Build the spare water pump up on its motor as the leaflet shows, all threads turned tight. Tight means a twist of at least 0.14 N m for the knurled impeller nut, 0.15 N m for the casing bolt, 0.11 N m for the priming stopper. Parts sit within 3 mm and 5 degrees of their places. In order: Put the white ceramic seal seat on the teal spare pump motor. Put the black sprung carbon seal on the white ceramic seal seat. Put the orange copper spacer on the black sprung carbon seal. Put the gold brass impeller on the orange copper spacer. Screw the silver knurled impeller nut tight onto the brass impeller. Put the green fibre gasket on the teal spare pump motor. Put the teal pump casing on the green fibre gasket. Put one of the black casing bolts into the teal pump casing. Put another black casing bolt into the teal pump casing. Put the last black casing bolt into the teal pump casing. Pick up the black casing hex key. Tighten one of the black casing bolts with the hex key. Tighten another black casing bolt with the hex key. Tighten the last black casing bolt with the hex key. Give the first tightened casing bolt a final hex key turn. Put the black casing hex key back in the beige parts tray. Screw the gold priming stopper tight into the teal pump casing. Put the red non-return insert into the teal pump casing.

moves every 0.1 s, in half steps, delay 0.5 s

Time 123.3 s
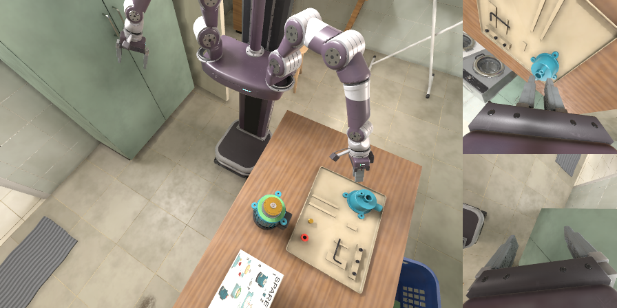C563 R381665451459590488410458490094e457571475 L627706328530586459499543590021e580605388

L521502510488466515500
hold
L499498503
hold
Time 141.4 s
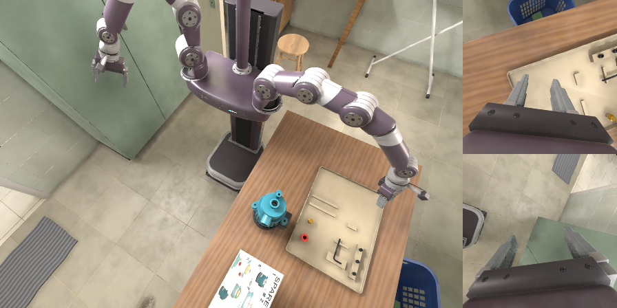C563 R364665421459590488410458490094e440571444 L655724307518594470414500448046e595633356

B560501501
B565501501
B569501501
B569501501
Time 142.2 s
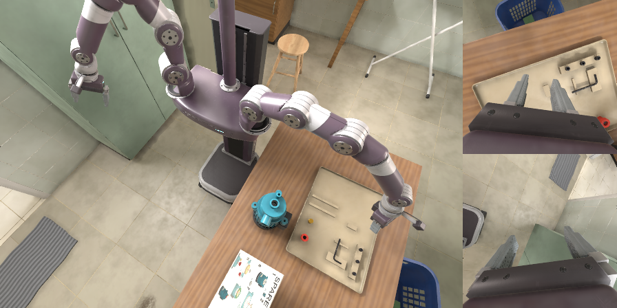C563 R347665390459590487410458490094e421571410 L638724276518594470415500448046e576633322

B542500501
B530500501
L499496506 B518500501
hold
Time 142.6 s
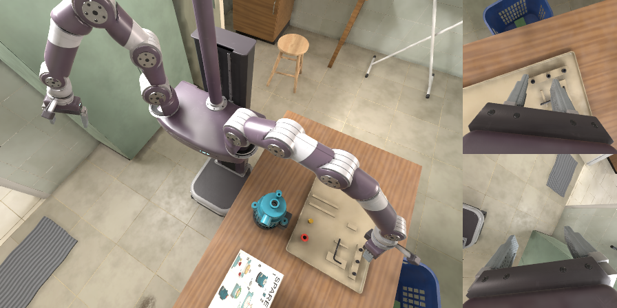C563 R333665364459591488410458489094e408571386 L625724252518594471415500448046e564633299

hold
hold
hold
hold
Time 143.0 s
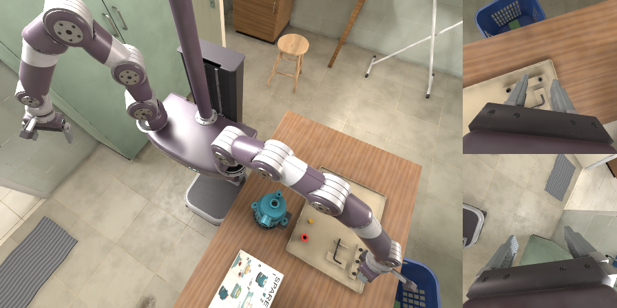C563 R325665349460591488410458489094e402570375 L617724238518594471415500447046e557633288

hold
hold
hold
L498518504500500500479
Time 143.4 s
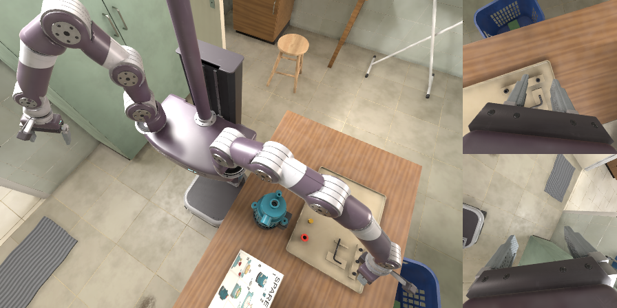C563 R326665351459590487410458489094e402571374 L618724239518594470415500447046e557633288

L498538504
L498542504
L499532503
L498516504500502500500
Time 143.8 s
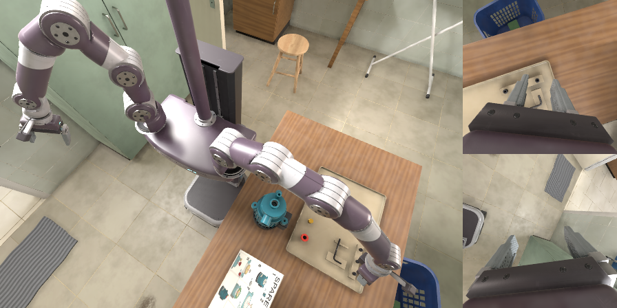C563 R326665350459590487410458489094e402571374 L617724239518594470415500447046e557633288

hold
hold
L498498501
L500502500
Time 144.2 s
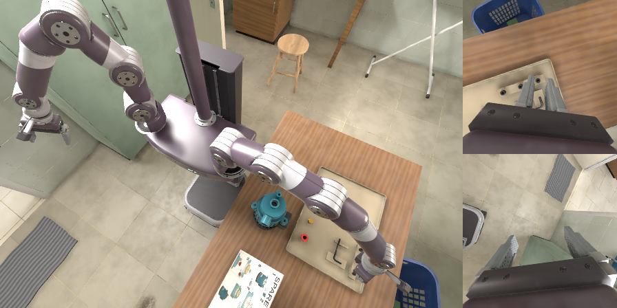C563 R326665350459590487410458489094e402570374 L617731239518594471415500447025e558639287

L500516500
L501532497
L501538497499498498500
L499534498
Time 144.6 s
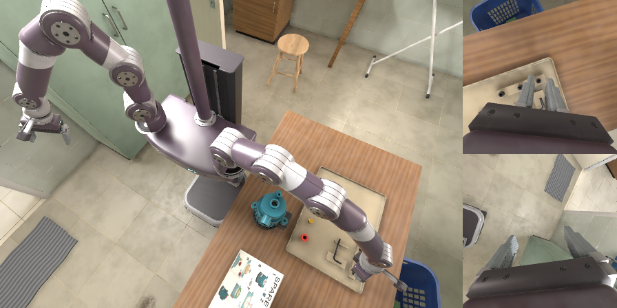C563 R325665350459590487410458489094e402571374 L617733239517594471414500448025e558639287

L498526501
L498520501
L500514500
L500512500
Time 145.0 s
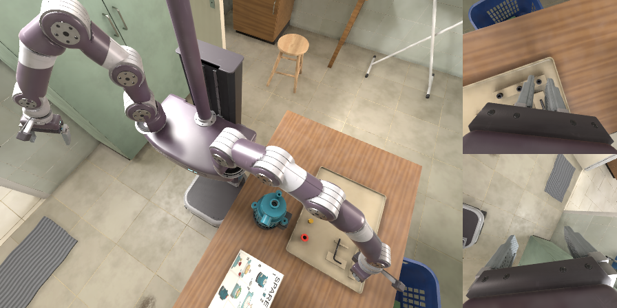C563 R326665350459590487410458489094e402571374 L617737239517594471414500448025e559645287

hold
L498502501
hold
hold
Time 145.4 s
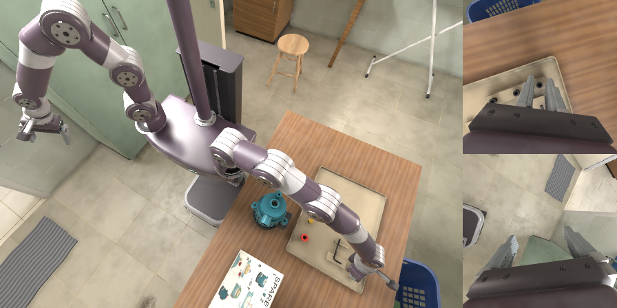C563 R326665350459590487410458489094e402571374 L617743239518594471415500448025e559650287

hold
hold
L498498501500500500475
hold
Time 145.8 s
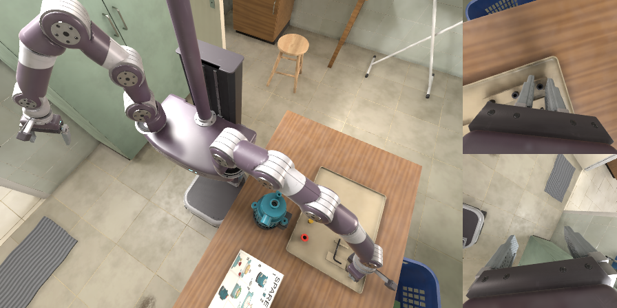C563 R326665350459590487410458489094e402571374 L618745239518594470415500447025e559651287

hold
hold
hold
hold
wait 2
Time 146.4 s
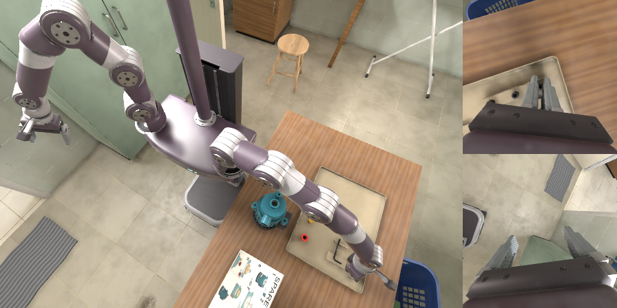C563 R326665350459590487410458489094e402571374 L618745239518594470415500447012e559651287

L498490501
L498480501
L497466502
L495454503
L488450508504510499500
L477450516511526498500
L465456523517542496500
L455464530518554495500
L451470535521560495500
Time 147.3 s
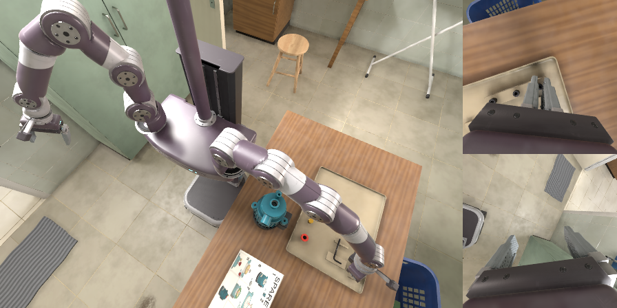C563 R326665350459590487410458489094e402571374 L617739239519594470415500447012e559645287

L450474536519562497500
L451476535521562498500
L452478532519562499500
L456478532517564500500
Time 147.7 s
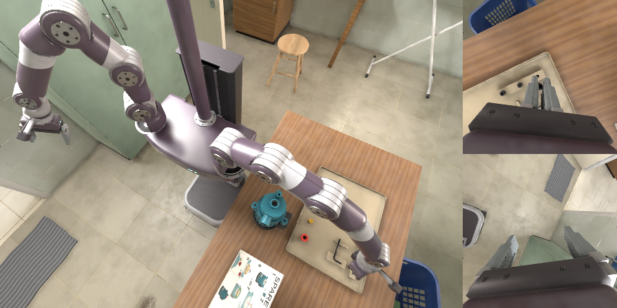C563 R326665350459590487410458489094e402571374 L612731242515595474406506467012e556632288

L460478530516564502500
L461478528514562503500
L459480528515562504500
L458478531513564505500
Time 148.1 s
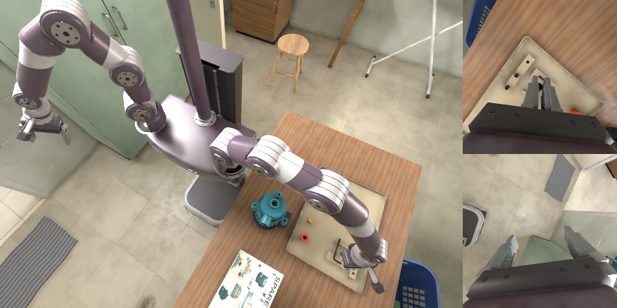C563 R326665350459590487410458489094e402570374 L601725250507598483402510517012e553623289

L458478531512564507500
L456476532510564508500
L454476531510564508500
L453474534508564509500
